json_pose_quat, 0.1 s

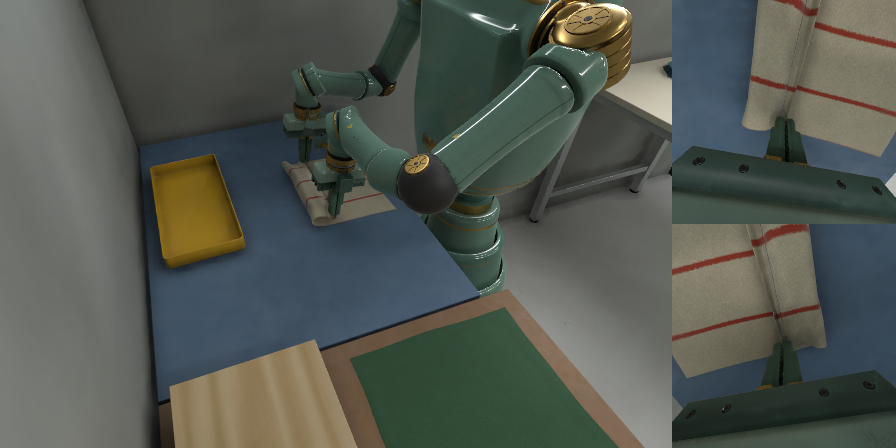R 381 -238 28, 12 2 -99, 99 -1 12, 2. L 380 -2 31, 13 0 -99, -99 -1 -13, 2. Base. Camera 638 726 683, -25 -70 -67, -94 34 -1
{"right": {"position": [0.381, -0.238, 0.028], "rotation": [0.033, 0.707, 0.704, 0.049], "gripper": 0.002}, "left": {"position": [0.380, -0.002, 0.031], "rotation": [0.046, -0.708, 0.703, -0.044], "gripper": 0.002}, "base": [0.000, 0.000, 0.000]}

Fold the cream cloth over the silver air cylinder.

{"right": {"position": [0.381, -0.240, 0.028], "rotation": [0.035, 0.709, 0.703, 0.046]}, "left": {"position": [0.380, -0.001, 0.030], "rotation": [0.046, -0.708, 0.703, -0.041]}}
